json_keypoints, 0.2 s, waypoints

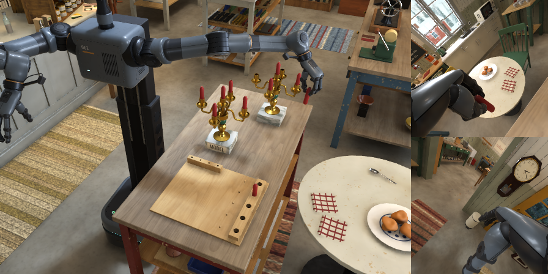R 606 -25 424, 0 0 -100, 100 0 0, 96, tips 17 -13 122, 29 106 123, 6 107 125, -18 107 121. L -125 863 351, 2 -3 -100, -34 -94 2, 11, tips 17 -33 123, 25 -61 125, 6 -60 125, -13 -42 57. Base. Camera 1306 944 1205, -72 -28 -63, -36 93 0
{"right": {"points": [606.4, -25.1, 543.5, 548.3, -25.1, 423.6, 664.3, -25.1, 423.5], "thumb": [16.9, -12.7, 121.9], "index": [29.1, 106.0, 123.5], "middle": [5.6, 107.0, 124.6], "ring": [-18.0, 106.8, 121.1]}, "left": {"points": [-128.0, 866.6, 471.0, -130.6, 848.3, 351.4, -119.9, 877.6, 350.8], "thumb": [16.8, -32.8, 123.3], "index": [24.8, -61.4, 124.9], "middle": [5.6, -59.5, 124.5], "ring": [-13.5, -42.0, 57.0]}, "base": [0.0, 0.0, 0.000]}

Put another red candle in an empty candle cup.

{"right": {"points": [606.1, -25.3, 543.5, 548.2, -25.4, 423.5, 664.2, -25.4, 423.6], "thumb": [16.8, -12.7, 121.9]}, "left": {"points": [-185.0, 846.5, 486.8, -183.5, 833.5, 367.1, -179.8, 853.1, 366.7], "thumb": [18.6, -45.3, 119.5], "index": [23.8, -54.3, 122.5], "middle": [5.6, -53.8, 122.2], "ring": [-13.4, -42.1, 56.9]}}
